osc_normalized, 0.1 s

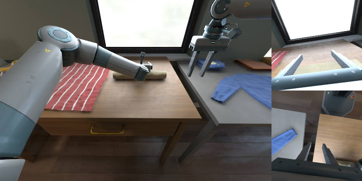R 579 -297 931, 0 0 -100, 0 100 0, 50. L 848 -27 856, 96 -1 -26, -1 -100 0, 128. Base. Head 0 40. Camera 141 -2 1195, 76 0 -65, 0 -100 0

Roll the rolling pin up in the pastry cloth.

[0.000, 0.000, 0.000, 0.000, 0.000, 0.000, 0.22, -0.077, 0.001, 0.024, 0.000, 0.000, 0.000, -1.00, 0.000, 0.000, 0.000, 0.000, 0.000]
